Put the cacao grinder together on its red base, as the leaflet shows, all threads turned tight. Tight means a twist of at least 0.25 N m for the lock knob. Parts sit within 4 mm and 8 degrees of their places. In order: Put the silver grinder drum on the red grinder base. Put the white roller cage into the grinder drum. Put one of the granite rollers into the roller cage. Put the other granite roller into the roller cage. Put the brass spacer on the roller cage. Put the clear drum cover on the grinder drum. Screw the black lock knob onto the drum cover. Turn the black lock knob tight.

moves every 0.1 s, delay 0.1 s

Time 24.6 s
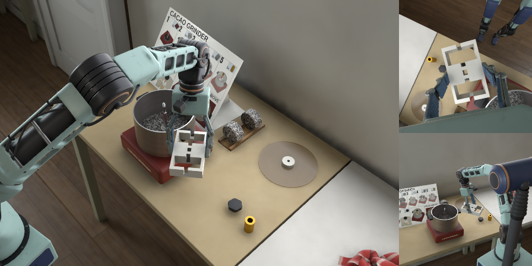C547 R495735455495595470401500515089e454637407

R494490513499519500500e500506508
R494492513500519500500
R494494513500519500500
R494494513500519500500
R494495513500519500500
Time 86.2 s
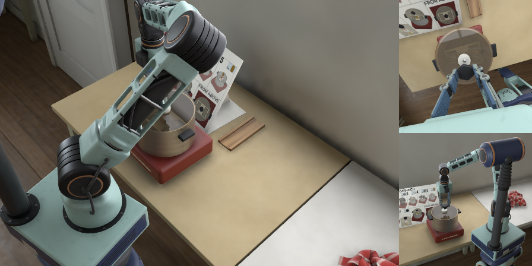C547 R470723499500600499565500424041e498624422

hold
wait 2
R504502503
R509504507
R510506508
R509507507
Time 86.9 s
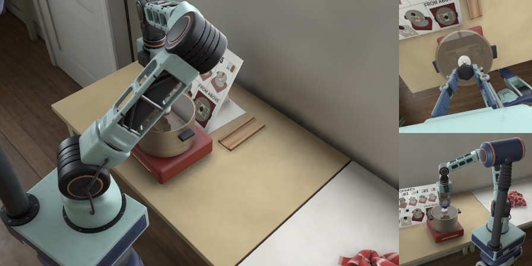C547 R472724500500600499565500424041e499625423

R505508504
R502508502500500500500
R501508501
R500508500
hold
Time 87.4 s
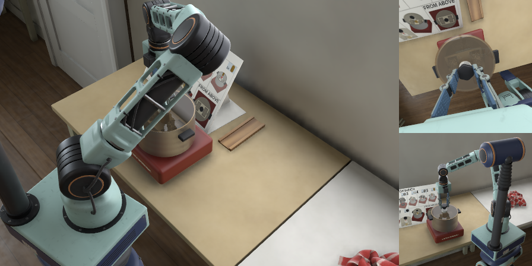C547 R474727502500600499565499424041e500627425

hold
R500505500
R500502500
R500499500
R500497500
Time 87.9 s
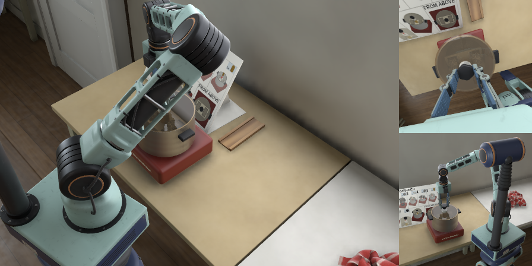C547 R474727502500600499565499424041e500627425

R499497500500500499500
R499499499
R499502499
R500504500
R500506500
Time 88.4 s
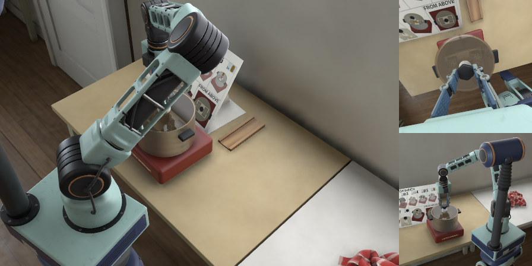C547 R474727502501600499565499424041e499626425

R499506500
R500504501
R500502501
hold
hold
R500503501501510500500
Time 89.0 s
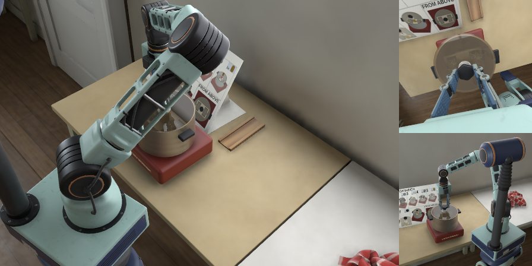C547 R474729502501600499565499424041e500627426

R500503501501522499500
R500503501501536499500e489489502
R500503501501547499500
R500503501500553499500
R500503501500553498500
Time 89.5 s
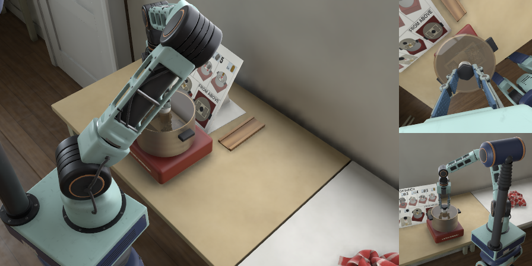C547 R474729502500600499520499402041e495622426

R500503501501554498500e478486504
R500503501501554498500
R500503502501554498500
R500503502501554498500
R500503502501554498500e481490504
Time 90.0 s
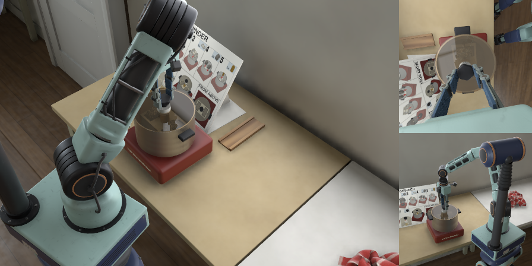C547 R474729502500600499429499430041e484615428

R500502502501554497500
R500502502501554497500
R500502502501554497500
R500502502501554496500
R500502502500553496500e482495505
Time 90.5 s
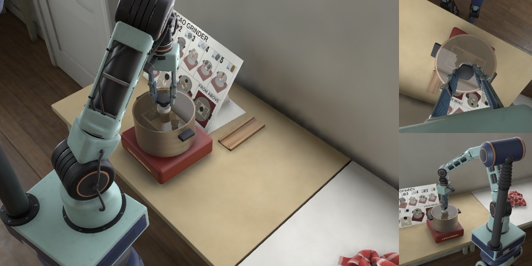C547 R474729502498600499403498523041e474610430

R500502502500554496500
R501502502499555496500
R501502502499554497500
R501502502499553497500
R501502502499554497500e489499506
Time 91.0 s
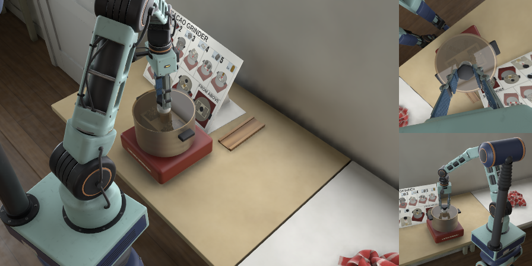C547 R474729502499600500467499594041e466608431

R501501501498554498500
R501501501499553499500
R501501501499552499500
R501501501499544499500
R501501501499532499500
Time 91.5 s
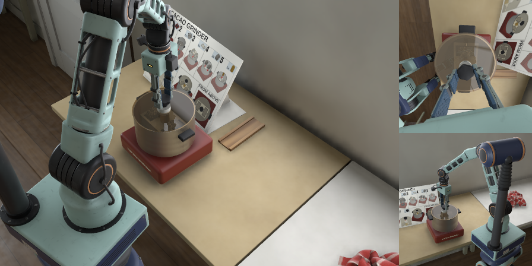C547 R474729502501600500561499579041e459606433

R501501501499518500500
hold
hold
R501501501500499500512
R501501501499496500500
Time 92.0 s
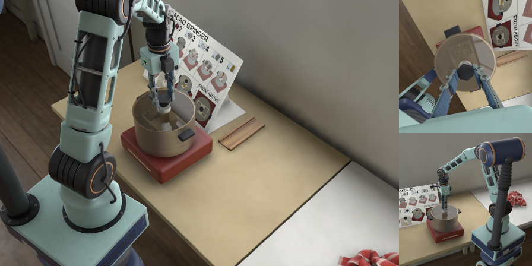C547 R474729502501600500582500558041e458606434

R501501500499483500500
R500501500500469501500
R499500499500458501500
R500500499499451501500e513502497
R500500500499449501500
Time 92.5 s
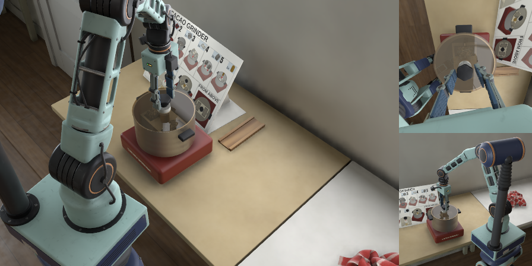C547 R474729502501600500551500586054e460607433

R501500500500449501500
R500500500500449501500
R500500500499448501500
R500501501499448501500e515504497
R500501500499449502500
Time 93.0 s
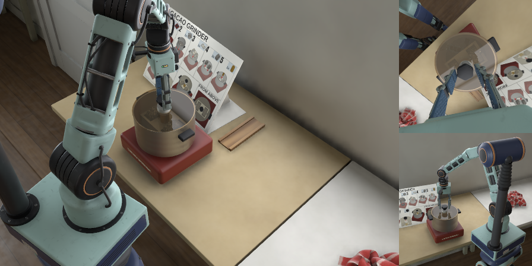C547 R474729502501600499457501590054e466608432

R500500499499449502500
R500500500500448501500
R500500500500448501500
R500500500500449501500e518507496
R500500500499449501500
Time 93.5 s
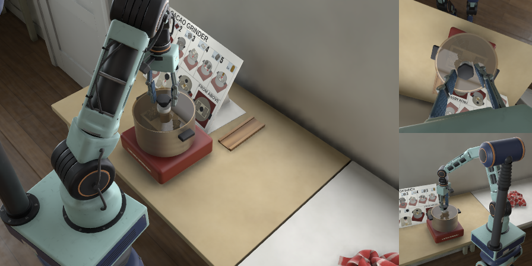C547 R474729502501600499401501514054e474610430

R500501500499449501500
R500501501500449501500
R500500500500448501500e520511496
R500500500499448501500
R500500500499448501500
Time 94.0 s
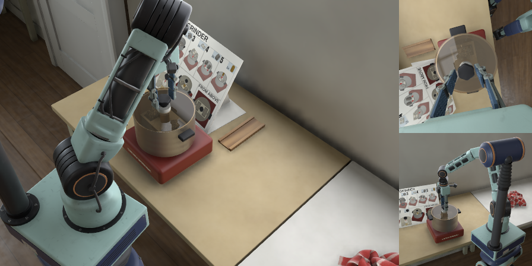C547 R474729502501600500433500426054e484615428

R500500500499448501500
R500500500500449501500e522516497
R500500500500448501500
R500501500499448501500
R499501500499449501500
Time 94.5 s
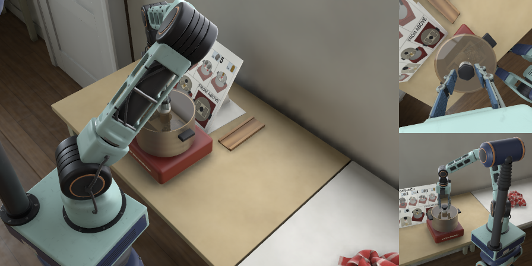C547 R474729502501600500524499403054e495623426

R500500501499451501500
R500500500500458501500e516517499
R500500500500469501460
R500500499500482501460
R500500499501494501460
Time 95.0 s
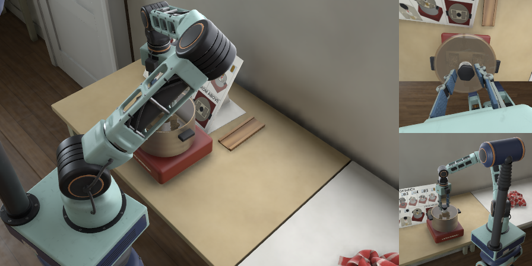C547 R474729502501600499588499452053e504631425

R499500499501507501460
R499500499500520500490
R499500499500536500490
R499500499500549500490e485484500
R499500499500554500500
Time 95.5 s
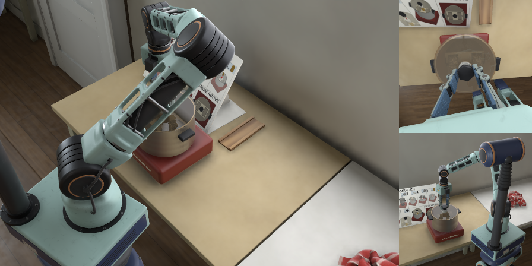C547 R474729502500600500574500433041e501628425

R498500499500555500500
R498501499500555500500
R498500500500555500500
R498500500500555499500e479486504
R498500500499555499500
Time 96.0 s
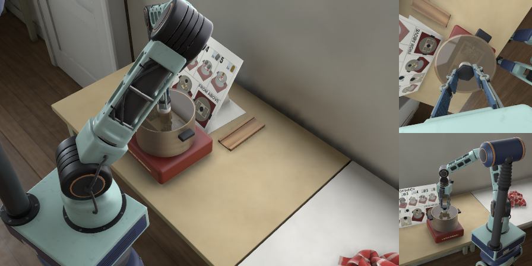C547 R474729502499600500482500402041e490619425

R498500501500555499500
R498500501500555499500
R498500501500554499500
R499500502500555499500
R499500502500555499500e484493505
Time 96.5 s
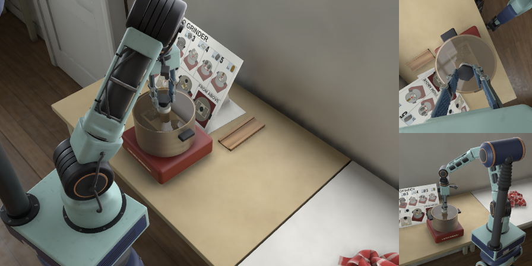C547 R474729501499600500407499464041e479612427

R499500502499554499500
R500500502499555499500
R500500502500555498500
R500500502500555498500
R501500501499554498500
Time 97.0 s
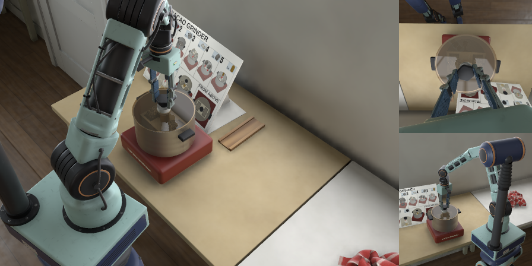C547 R474729501498600500421498561041e470609429

R501500501498554498500
R501500501498554498500e489499505
R501500501498554498500
R502500500497554499500
R502500500497554499500
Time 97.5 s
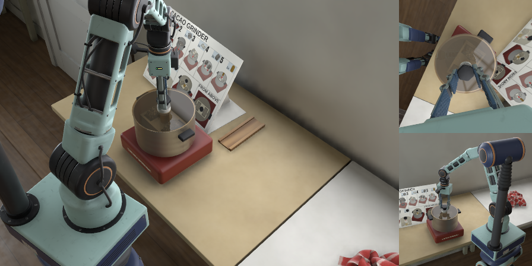C547 R473729502499600502511498599041e463607431

R502500499497555500500
R501500499498555500500
R501499499498552501500
R501499499498543501500
R501499498498531501500
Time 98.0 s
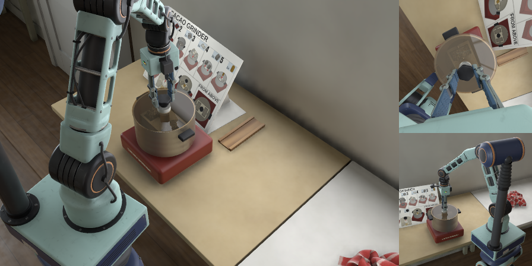C547 R474729502501600502590499544041e456606433

R501499498498517501500
hold
R500499498
hold
R500499498499499501512
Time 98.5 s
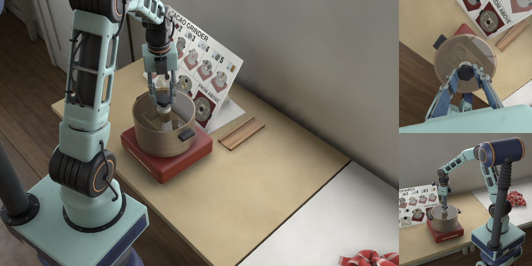C547 R474729502501600501599499515041e455606434

hold
R500499499500495501500
R500500501500483501500e508501498
R500501500500469501500
R501501500500457501500
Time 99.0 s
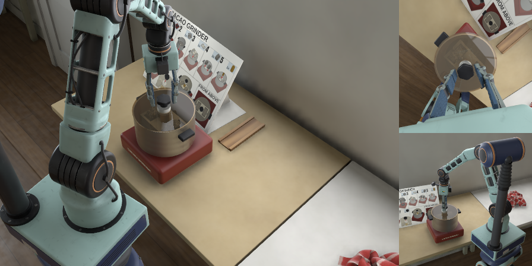C547 R474729502500600500596500527054e456606433

R500500500500451501500
R500499500500449501500
R500500500500449501500
R500500500501448500500
R499500500501447501500e513502496
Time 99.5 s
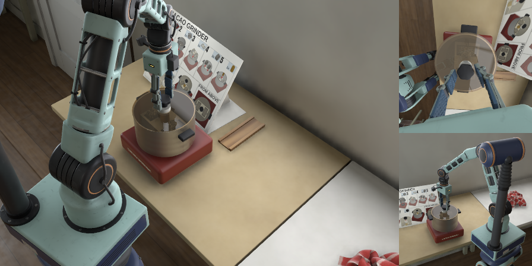C547 R474729502500600500540500592054e461607432

R500500500500448501500
R501501500500448500500
R500500500500448500500
R499500500500448501500e515504496
R500500500500449501500
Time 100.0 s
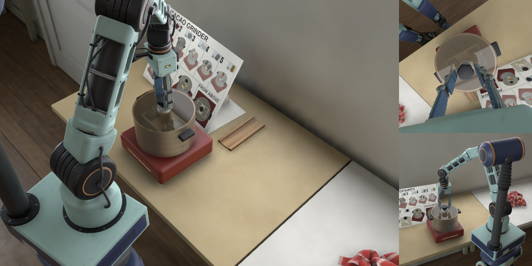C547 R474729502500600500445500583054e467608431

R501500500500449501500
R500500500500448501500
R500501500500448501500e518507496
R500500500500448501500
R500500500500449501500
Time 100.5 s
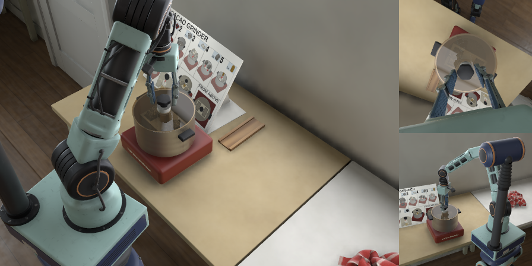C547 R474729502500600500400500501054e475611429

R500500500501449500500
R500501500500448500500e521510496
R500500500500448501500
R500500501500448501500
R500500500500448501500
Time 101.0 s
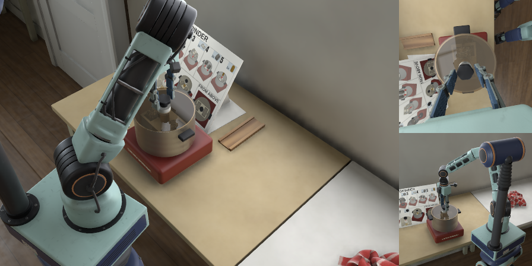C547 R474729502500600500443500418054e486616426

R499500500500449500500
R500500500500449500500e522517497
R500500500500450501500
R501501500500459501500
R500501500500469500460
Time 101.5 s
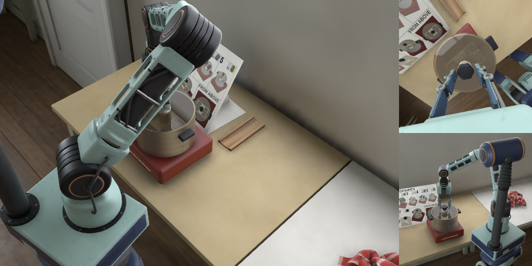C547 R474729502500600500536500407054e497624425

R499501500500482500460
R500501500500494500460
R501500500500507500460
R500500501500520500490
R500500501500536500490
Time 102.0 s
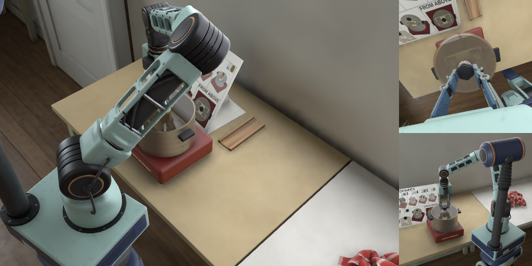C547 R474729501500600500559500419042e500626425

R500501500500548499490e483485502
R500501500500553499500
R500501500500553499500
R500500500500553499500
R500500500499554499500
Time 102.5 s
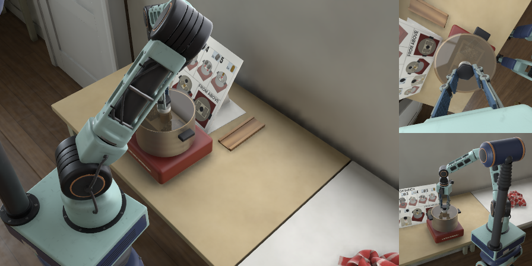C547 R474729502499600500478500403041e490619426

R500500500499554499500e480489505
R500500500499553499500
R500500499499553499500
R500500499499553499500
R500500499499554499500
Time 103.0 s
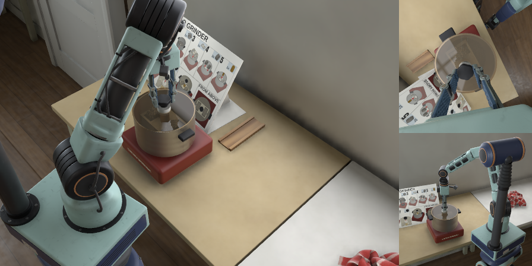C547 R474729502499600500406499467041e479612428

R500500499499554499500e484494504
R500500499499553499500
R500500499499553498500
R499500499499553498500
R499500499498554498500
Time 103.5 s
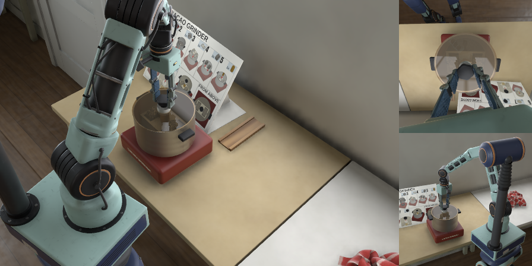C547 R474729502499600501422498563041e470609430

R499500500498553498500e489498505
R499500500498553499500
R499500500498553499500
R499500500497553499500
R499500500497553500500
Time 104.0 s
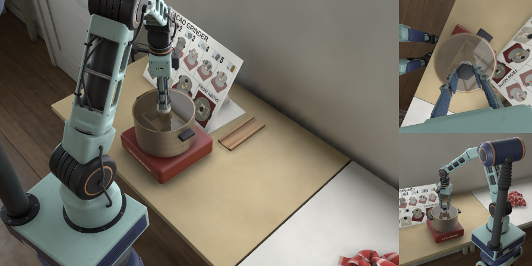C547 R474730502500600502512498599041e463607431

R499500500497553500500
R499500500498553501500
R499499500498552501500
R499499500498543501500
R500499501499531501500
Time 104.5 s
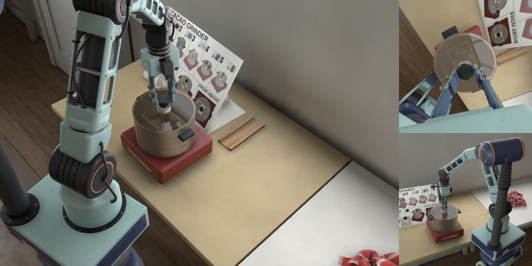C547 R474730502501600501590498544041e456606433

R500499500499517502500
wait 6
R500498500
hold
hold
R500498500500499502512
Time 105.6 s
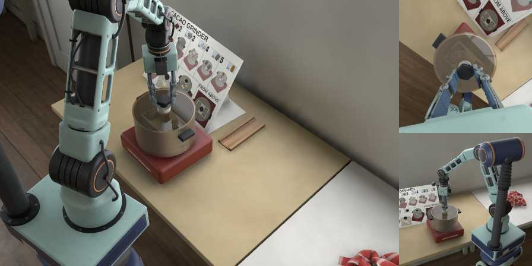C547 R474730502501600500599499515041e454606434

R500498500500496502500e506500498
R500499500500483502500
R500501500500469501500
R500501500500458501500
R499500500500451501500
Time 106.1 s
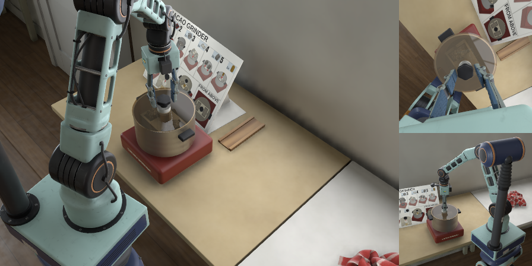C547 R474729502500600500588500547054e457606433

R500500500500448501500
R500500500500449500500e512502496
R500500500500448501500
R500500499500448501500
R500500500500448501500
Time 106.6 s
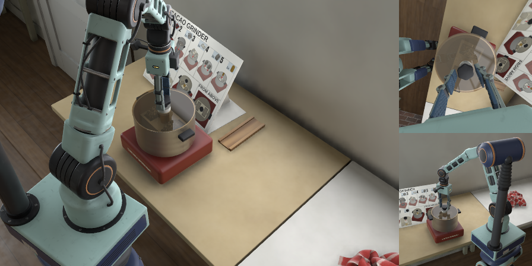C547 R474729502500600500511500599054e462607432

R500501500500449501500
R500500500500449501500
R500500500500449501500e514503496
R500500500501448500500
R501500500501448500500
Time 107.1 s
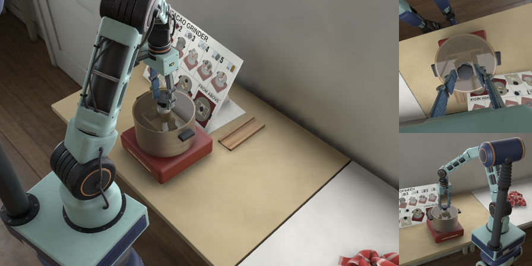C547 R474729502500600500424500565054e468608430

R500500500500448501500
R500501500499449501500e519507497
R500501500500449501500
R500500500500448501500
R500500500500448500500
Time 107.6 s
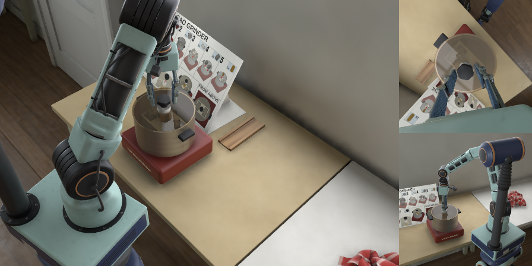C547 R474729502499600500404499473054e477611428

R500500500500448500500e520510496
R500500500500448501500
R500500500500449501500
R500500500500449501500
R500500500500449501500e522515496
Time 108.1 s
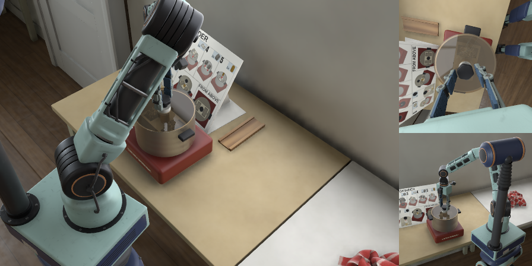C547 R474729502500600500470500405054e487617426

R501500500500449501500
R500501500500450500500
R499501501501458500500
R499500500500470500460e513512498
R500500499500482500460
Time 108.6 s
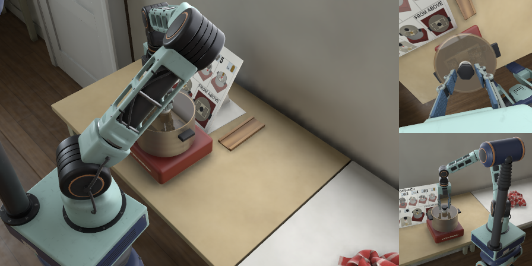C547 R474729502500600500553500415053e497624425

R500501500500494500460
R500501501500507500460
R500501500500520500490
R500501500500536500490
R500501500500548500490
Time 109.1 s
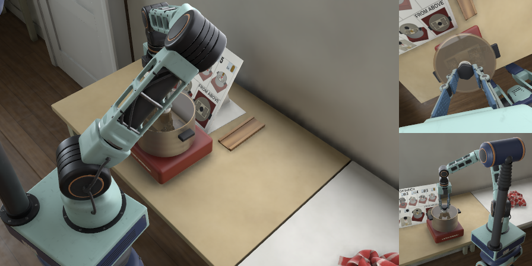C547 R474729501500600500545500410042e498625425

R500501500500553500500
R500501500500554499500e480485504
R500501500500554499500
R500501500500554499500
R500501500499553499500
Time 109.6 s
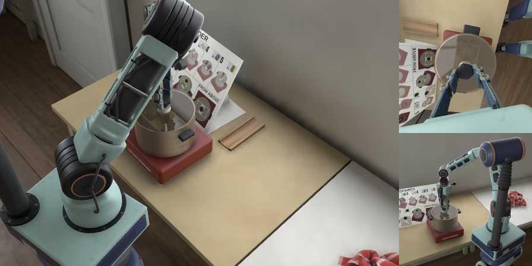C547 R474729502499600500449500414041e488617426

R500501499499553499500
R500501499499553499500e481492504
R500501499499554499500
R500501499499554499500
R500501499499554499500
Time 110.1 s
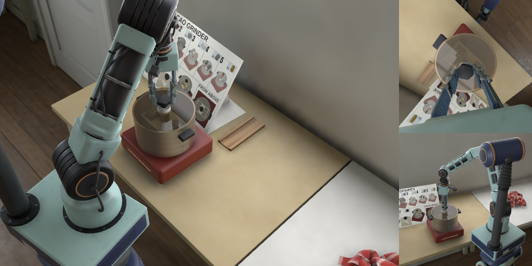C547 R474729502499600501400499497041e476611428

R499501499499553499500
R499501499498553499500e487496506
R499501499498553499500
R499501499498553499500
R499501499498553499500
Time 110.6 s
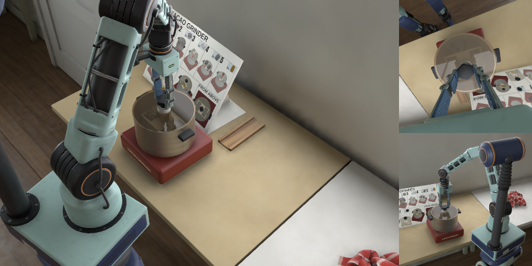C547 R474729502499600501445498583041e468608430

R499501499498553499500
R499501500498554499500
R499501500497554499500e492500506
R499500500497553500500
R499500500498553500500
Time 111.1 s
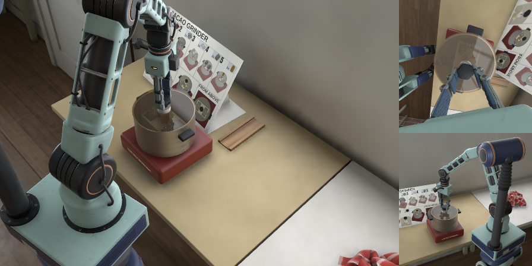C547 R474729502500600502541498591042e461606431

R499500500498554500500
R499500500498552501500
R499500500498543501500
R499500500498531501500
R500500500499516501500
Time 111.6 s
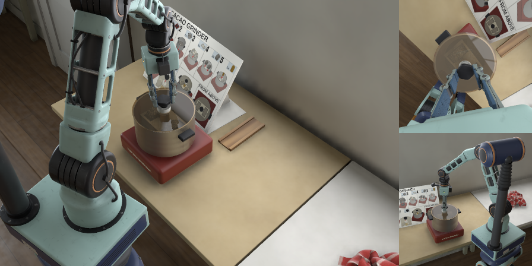C547 R474729502501600501597499525042e455606433

hold
R500500500499501501500
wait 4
R500501500
hold
hold
R500501500500499502512
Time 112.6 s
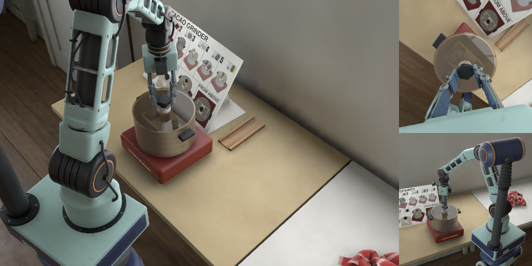C547 R474729502501600500599499516041e455606434

R500501500500496502500
R500501500500483501500
R500500500500469500500
R500500500500458500500e511501497
R500500500500451501500
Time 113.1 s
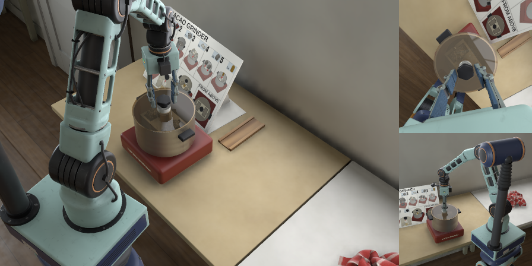C547 R474730502500600500592500539054e456606434

R501500500500449501500
R500500501500448501500
R500500500500448501500
R500500500500448501500
R500500500501448501500
